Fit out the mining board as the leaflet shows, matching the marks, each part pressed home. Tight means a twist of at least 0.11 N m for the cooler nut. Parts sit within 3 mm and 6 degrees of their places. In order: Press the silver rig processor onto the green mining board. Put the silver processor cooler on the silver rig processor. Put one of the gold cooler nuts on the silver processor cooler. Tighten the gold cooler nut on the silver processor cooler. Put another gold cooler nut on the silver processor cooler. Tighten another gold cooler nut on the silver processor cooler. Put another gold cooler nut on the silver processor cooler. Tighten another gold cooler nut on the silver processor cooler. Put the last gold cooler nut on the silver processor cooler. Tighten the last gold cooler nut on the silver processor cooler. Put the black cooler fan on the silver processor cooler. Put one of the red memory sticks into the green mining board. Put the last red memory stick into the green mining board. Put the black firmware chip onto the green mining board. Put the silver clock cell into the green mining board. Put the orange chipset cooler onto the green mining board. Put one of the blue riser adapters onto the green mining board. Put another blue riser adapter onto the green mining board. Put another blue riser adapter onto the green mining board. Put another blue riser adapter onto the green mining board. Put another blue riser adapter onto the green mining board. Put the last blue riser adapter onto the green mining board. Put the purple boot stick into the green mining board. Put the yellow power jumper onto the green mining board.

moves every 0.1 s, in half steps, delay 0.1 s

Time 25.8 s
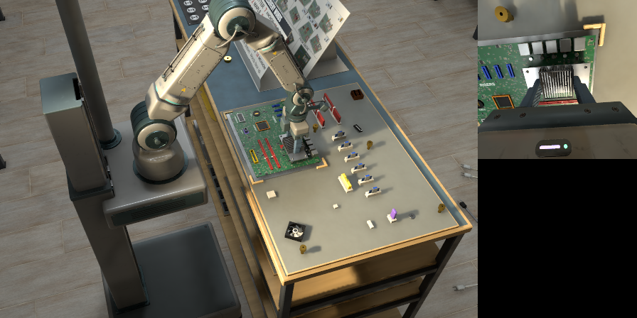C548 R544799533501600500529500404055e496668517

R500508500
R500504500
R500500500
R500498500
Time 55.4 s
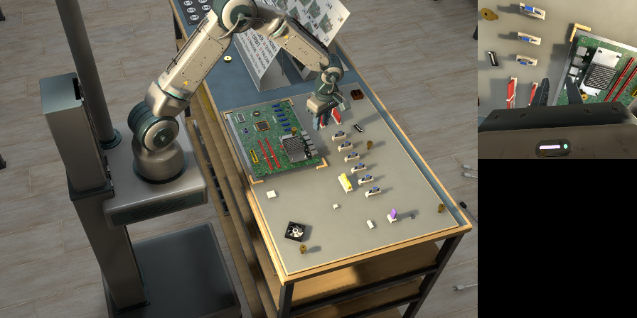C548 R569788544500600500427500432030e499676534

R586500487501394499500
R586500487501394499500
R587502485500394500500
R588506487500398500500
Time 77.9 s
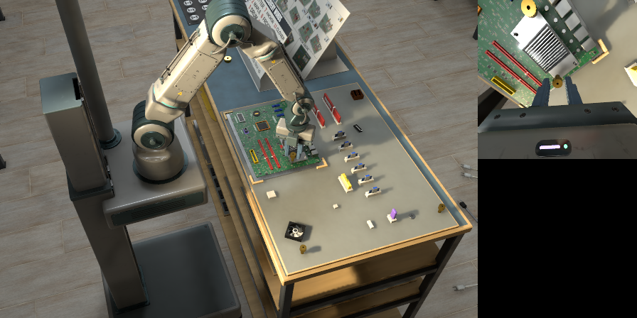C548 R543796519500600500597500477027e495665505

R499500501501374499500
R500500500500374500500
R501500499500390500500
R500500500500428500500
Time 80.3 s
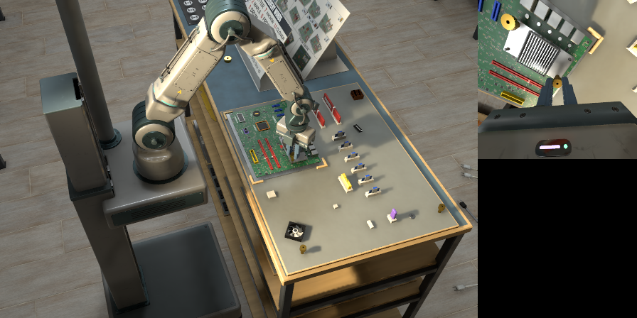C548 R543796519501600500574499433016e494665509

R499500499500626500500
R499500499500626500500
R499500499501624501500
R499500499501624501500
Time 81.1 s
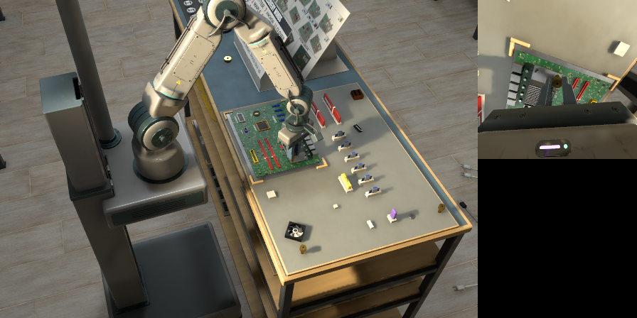C548 R543796519501600500419501441016e491666526

R499500499499624501500
R499500499499610501500
R499500499500576500500
R499500499500546500500
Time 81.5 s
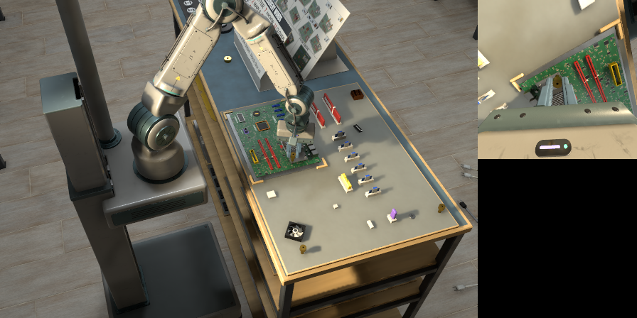C548 R543796519501600500403501523016e490669536

R499500499500532500500
R499500499499528501500
R499500499499520501500
R499500499500514500500
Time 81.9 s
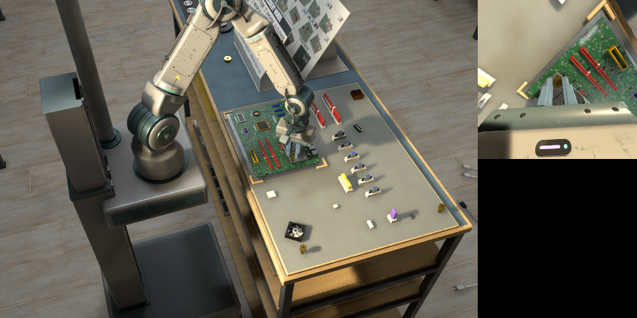C548 R543796519501600500409500541016e489670538

R499500499500512500500
R499500499500510500500
R499500499500510500500
R499500499500510500500
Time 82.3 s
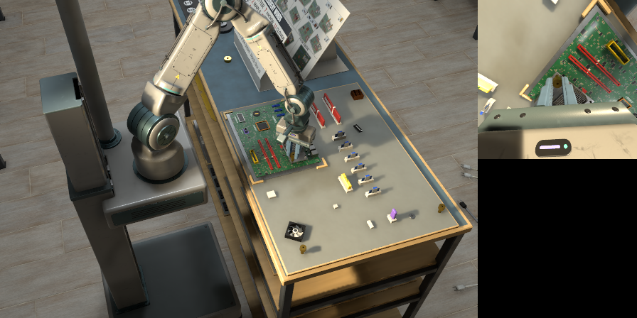C548 R543796519501600500412501548016e489671539

R499500499500512500500
R500500500500498500500
hold
hold
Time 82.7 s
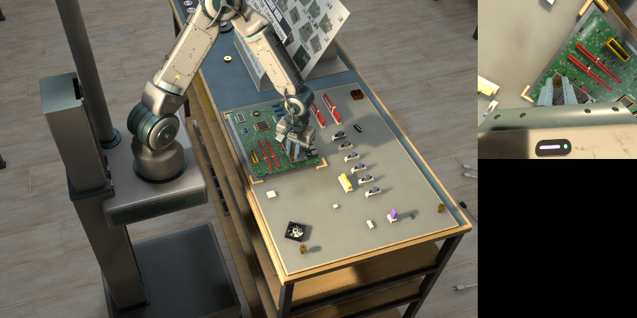C548 R543796519501600500413501550016e489671539

hold
hold
R500500500500498500514
hold
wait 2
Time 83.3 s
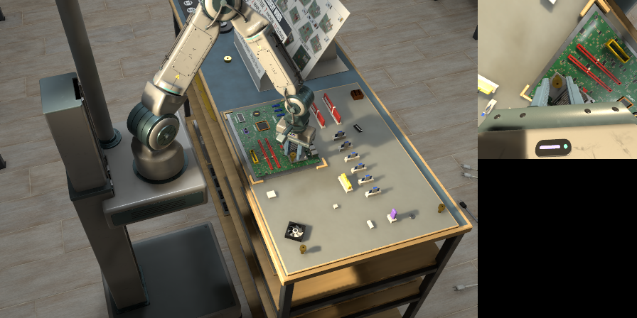C548 R543796519501600500413501549030e489671539

R499494499
R500478494500494500500
R501462483500484500500
R502462449500462500500
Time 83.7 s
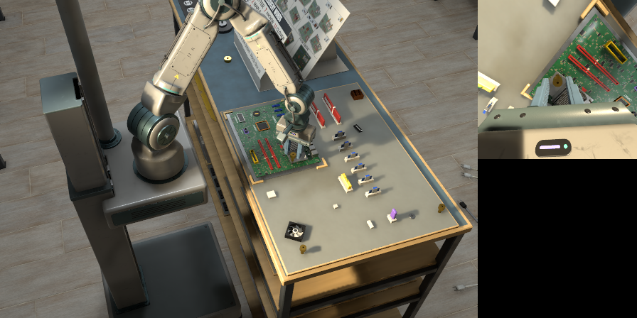C548 R543793518501600500411501547030e488670538

R502472414500438500500
R502488384500416500500
R502496376500402500500
R501500377500396500500
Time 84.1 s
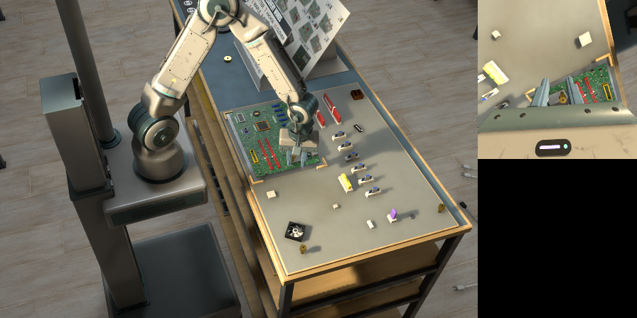C548 R544788499501600500400501501030e489665526

R502500381500392500500
R502498387500392500500
R502498387499392501500
R502500384499392499500
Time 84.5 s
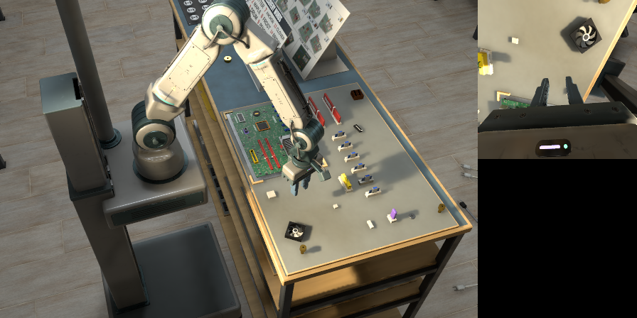C548 R544788472500600500434500425030e494664502

R502502381499394499500
R502504378500398500500
R502510384500406500500
R501526404500424500500
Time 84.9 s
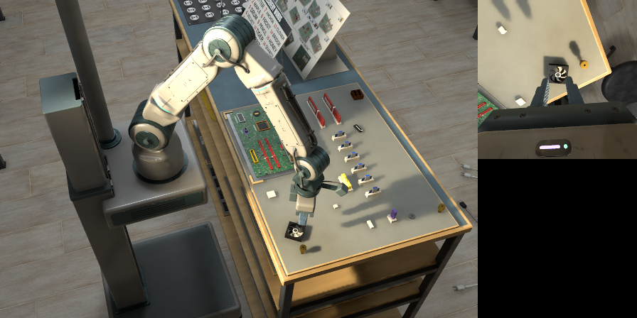C548 R545789450500600500492500400030e495666488

R500536429499442499500
R502538463499464499500
R501532486500480500500
R500520497
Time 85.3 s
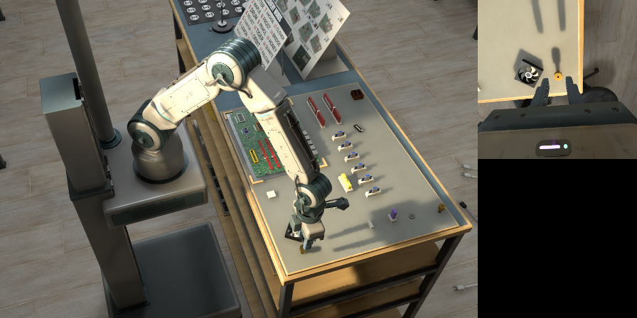C548 R545797438500600500529500404030e498672474

hold
R500500500499500499500
hold
hold
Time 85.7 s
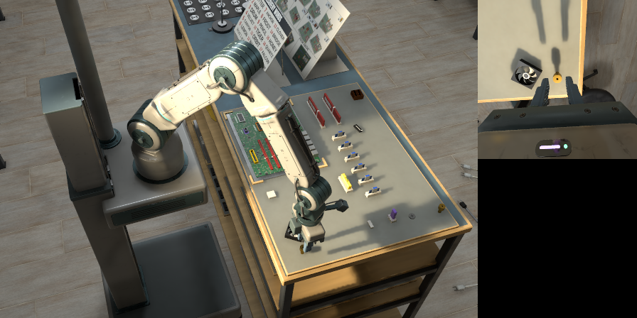C548 R545797438501600499530499405030e499673473

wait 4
R500508500
R500518500
R500524500
R500522500
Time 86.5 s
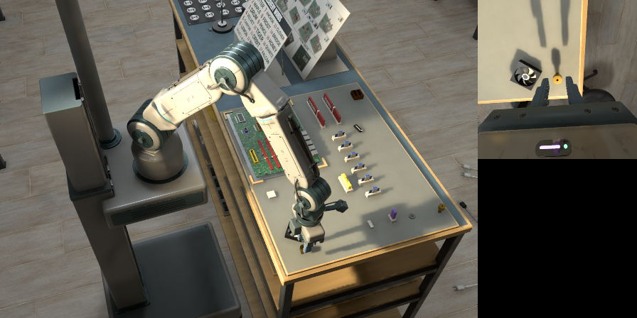C548 R545799438501600499530499405030e500674473

R500516500
R500510500
hold
hold
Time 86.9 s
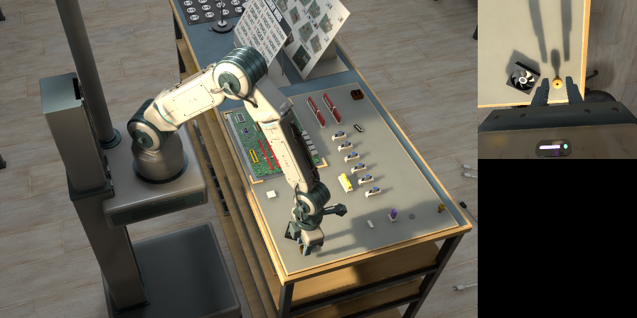C548 R545803438501600499530499405030e501675472

R500500500
hold
R500500500500500500482
hold
hold
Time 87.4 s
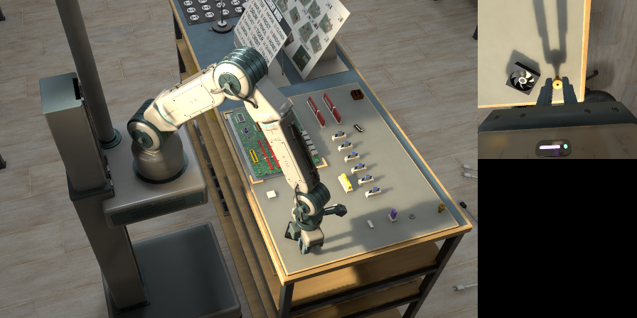C548 R545803437501600499530499405017e501676472

hold
R500500500500500500493
R500500500500500500504
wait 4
R499480501500492500500
R501458507500478500500
R502436526500456500500
R505430550501434501500
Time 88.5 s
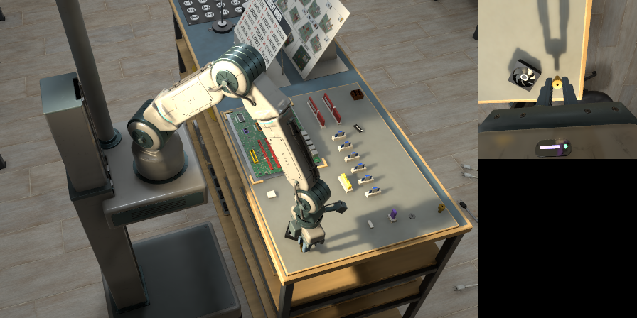C548 R545799438501600499536499407017e499673473

R508438574499414501500
R510454591500402500500e469466537
R510472600500398500500e477476532
R511486598501398501500
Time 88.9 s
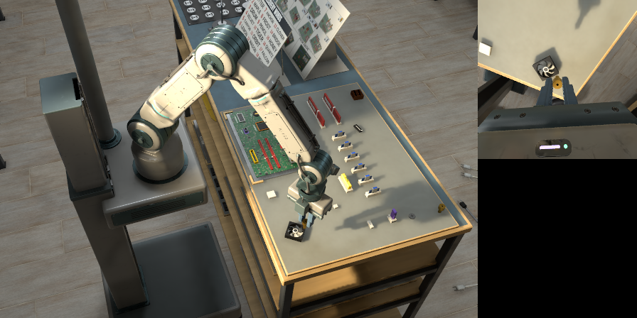C548 R547787452501600499581499441017e491665479

R509494595501398501500
R509498592501398501500
R507500591501396499500
R510500591501396499500
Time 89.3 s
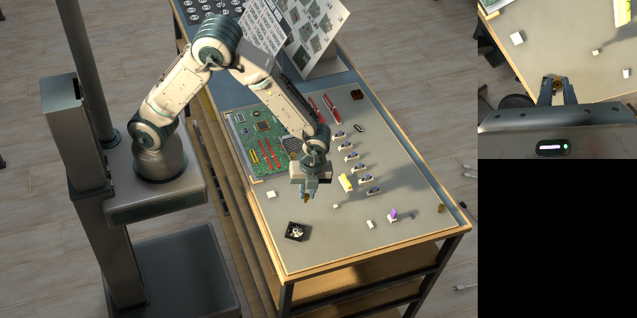C548 R548785472500600499599500510017e488663483

R510500591501398499500
R510500594501398501500
R510500597501398501500
R510500600500398500500
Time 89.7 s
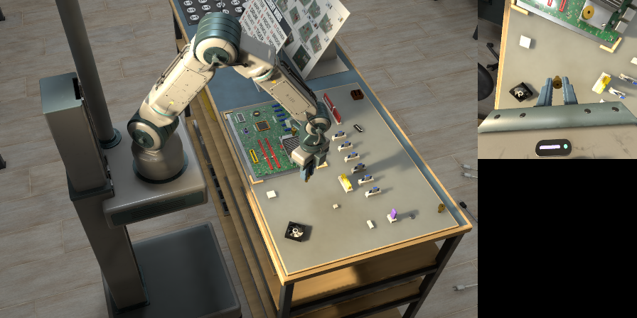C548 R550785491500600500566500575017e489663485

R510500605501402499500
R511504604501408499500
R510514588500424500500
R507526570501442501500
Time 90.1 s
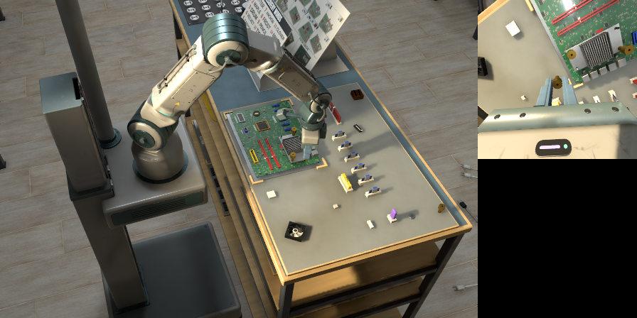C548 R553785514500600500495500600017e496666488

R502532541501464501500
R501530516501482499500
R500520500
hold
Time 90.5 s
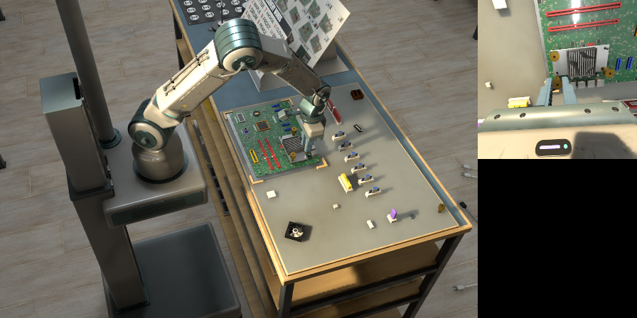C548 R553791522500600500473500596017e501670489

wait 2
R500500500
R500502500501500501500
R500506500504500502500
R500508500e506510483
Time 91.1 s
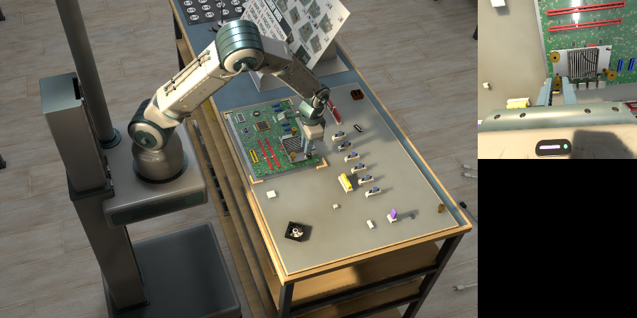C548 R553792522500600500472500596017e501670489

R500508500e506510486
R500510500e507508493
R499510501
R500512500
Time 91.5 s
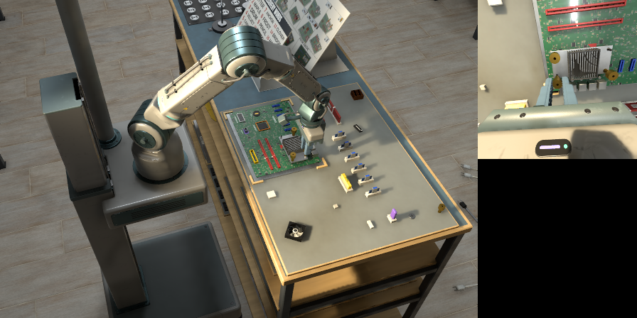C548 R553794522500600502472498596017e502672486

R500508500
R500504500
hold
hold
R501500501497538500490
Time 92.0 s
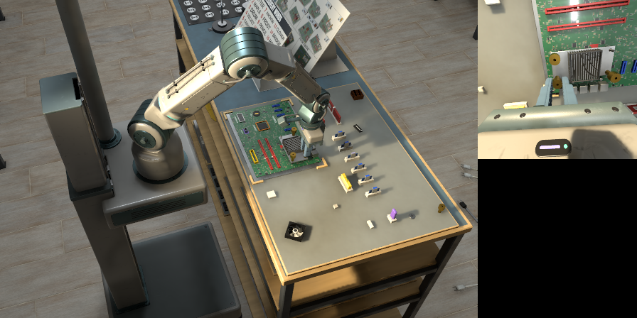C548 R553796522500600502472498596017e504673487

R503500500496580498500
R503500500496608498500
R503500500497618500500
R503500500499624501500
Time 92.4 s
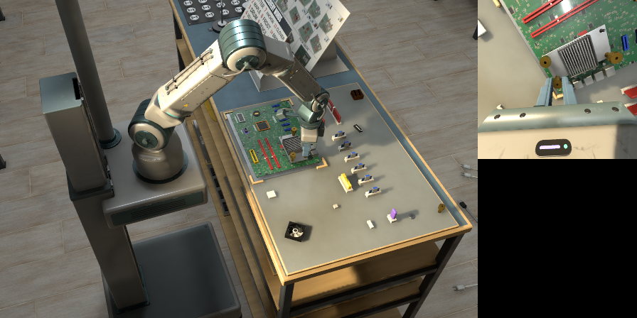C548 R553796522500600500529500596016e502671495

R501500499499626499500
R501500499499626499500
R501500499497624500500
R501500499499624501500
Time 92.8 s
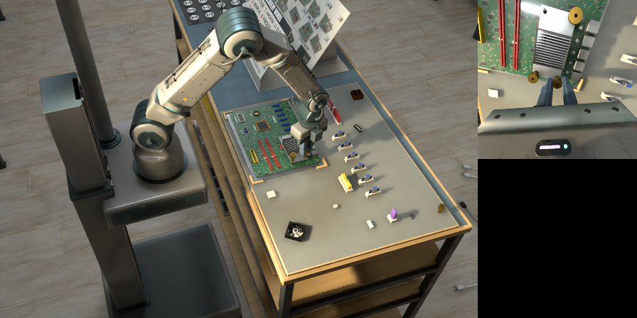C548 R554796522501600500588499548016e501669501

R501500499500624500500
R499500499500626500500
R499500499499626501500
R499500499499624501500
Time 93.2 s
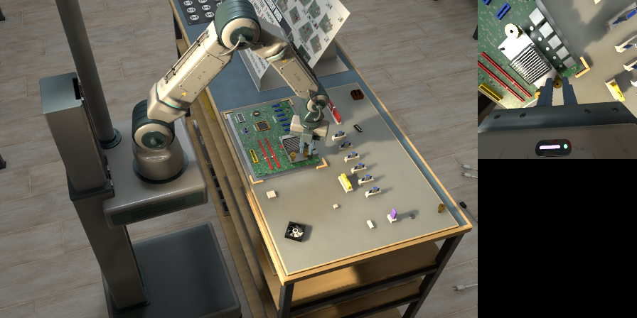C548 R554796522501600500593500462016e499669510

R499500499499624501500
R499500499500624500500
R499500499497624500500
R499500499499626501500e491508552
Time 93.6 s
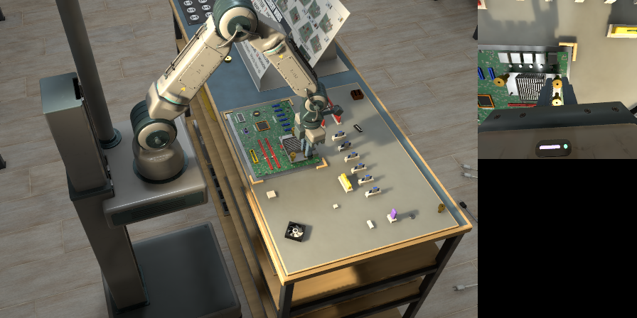C548 R554796522500600500529500404016e498669518

R497500500499626501500
R497500500499624499500
R497500500499624499500
R497500500500624500500
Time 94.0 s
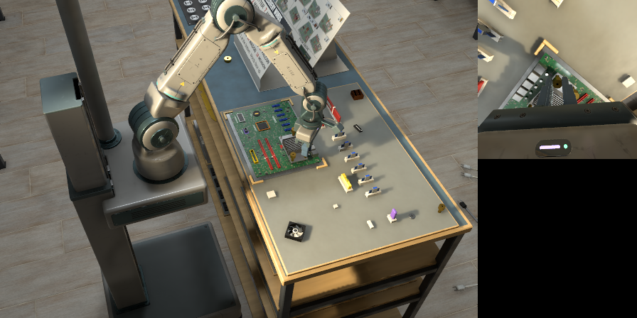C548 R554796522501600500444500417016e496671528

R499500501499624501500
R499500501499624501500
R500500500500626500500
R500500500500626500500
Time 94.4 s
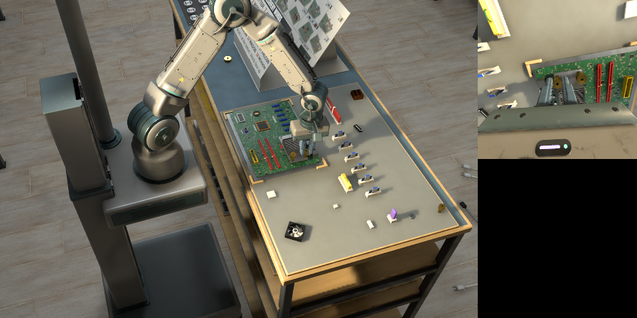C548 R554796522500600499400500491016e494674537

R500500500500624500500
R500500500499624499500
R500500500497626500500
R500500500497626500500e493536555
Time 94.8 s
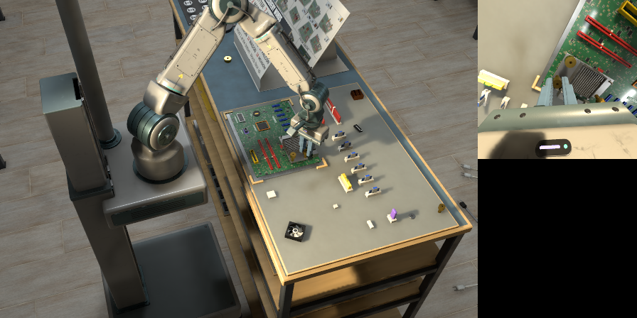C548 R553796522500600500430500572016e493678547

R500500500499624499500
R500500500499624499500
R500500500499616499500
R501500499500574500500
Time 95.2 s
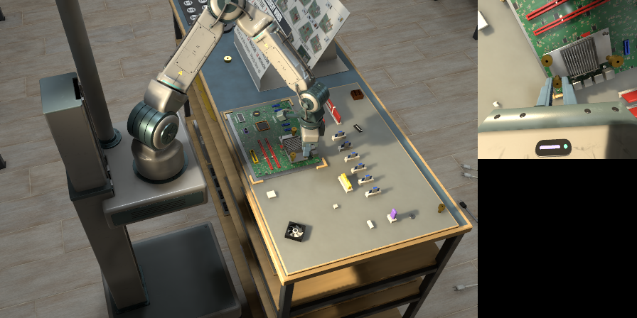C548 R553796522500600500511500599016e491685557

R501500499500530500500
hold
hold
R501500499500498500511
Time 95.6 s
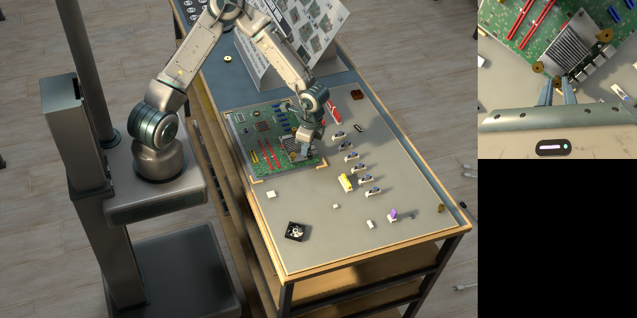C548 R553796522500600500544500590016e491688560

hold
hold
hold
R497500500500494500500
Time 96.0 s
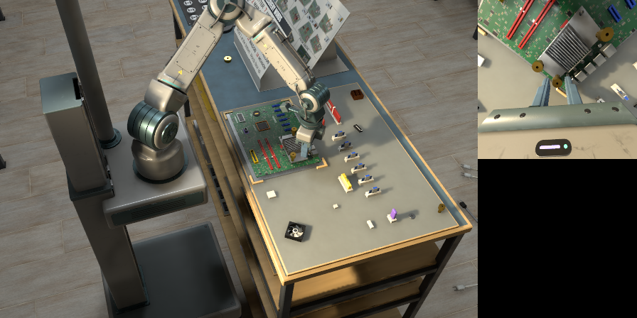C548 R554796522500600500543500590027e491688559

R499500499500462500500e500494494
R500500500500424500500
R500500500500394500500
R500500500500380500500
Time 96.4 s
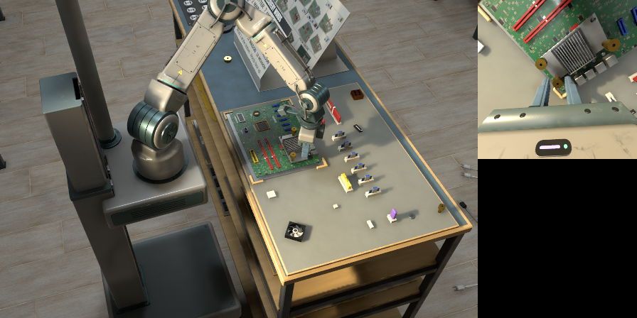C548 R553796522500600500519500598027e491686558

R500500500500376500500
R500500500500376500500
R500498500500376500500
R500498500501374501500
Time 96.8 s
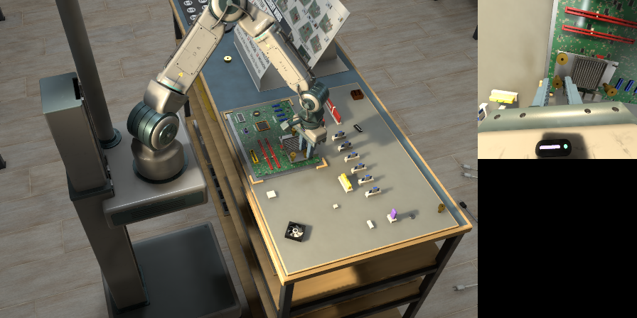C548 R554796522500600499438501578027e493679549

R500498500501374501500
R500500500500376500500
R500500500500376500500
R500500500501374501500
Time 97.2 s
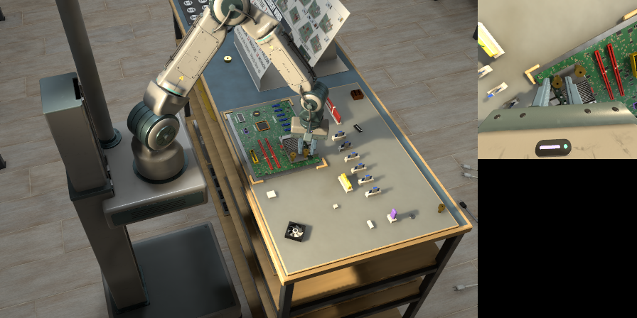C548 R554796522500600499400500501027e494674538

R500500500501374501500
R500500500501376501500
R500498500500376500500
R500500500500376500500e505492461
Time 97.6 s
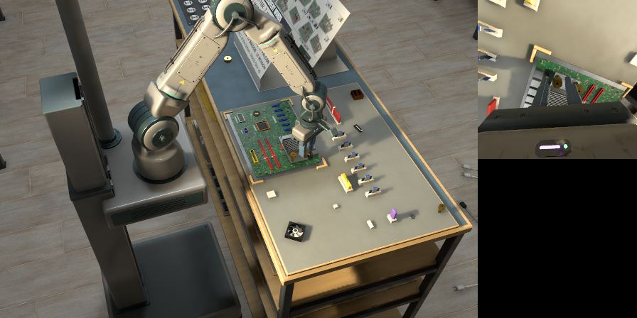C548 R554796522500600499446500416027e496670526

R499500499501376501500
R500500500501376501500
R501498499500374500500
R500500500500374500500
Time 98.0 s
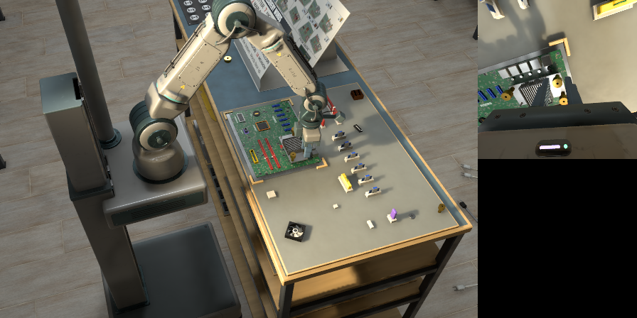C548 R554796522500600499520499402027e497669520

R499500501501376501500
R500500500501376501500
R501500499501376499500
R500500500501376499500
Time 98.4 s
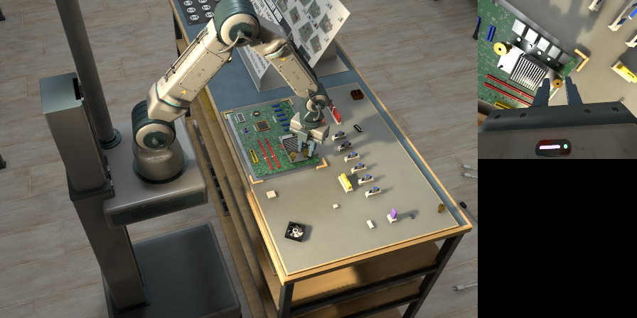C548 R554796522500600499593500464027e499669509

R500500500500376500500e509502465
R500500500500374500500
R500500500500374500500
R499500499500376500500
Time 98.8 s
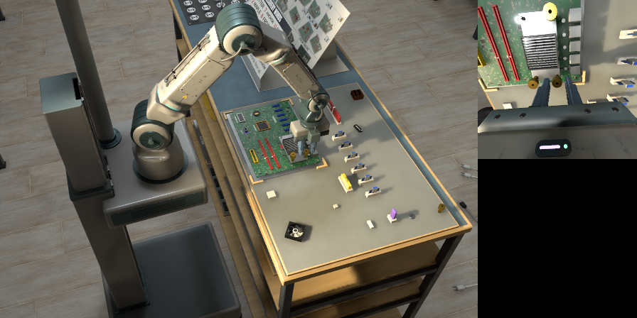C548 R554796522501600500592499540027e501669503

R500500500500376500500
R499500501501376501500
R500500500501376501500
R499500499500382500500
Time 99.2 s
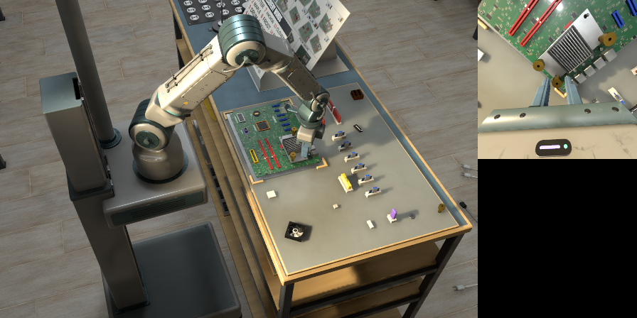C548 R554796522500600500527500596027e503671493

R500500500500412500500
R500500500500450500500
R501500501500480500500
R500500500
